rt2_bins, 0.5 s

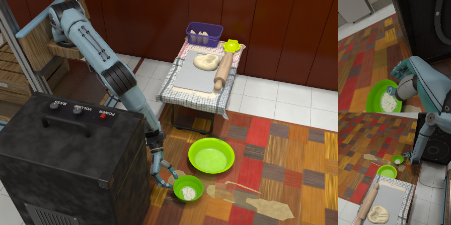R 837 -351 115, 80 -18 -57, -35 -91 -21, 29, tips 15 25 124, 21 69 126, 4 69 125, -12 69 122, -28 71 109. Camera 1102 -1216 1382, -22 69 -69, 96 29 -1

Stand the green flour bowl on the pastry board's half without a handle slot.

0 128 122 127 127 130 119 178 128 128 128 128 128 128 128 128 128 128 128 128 128 128 128
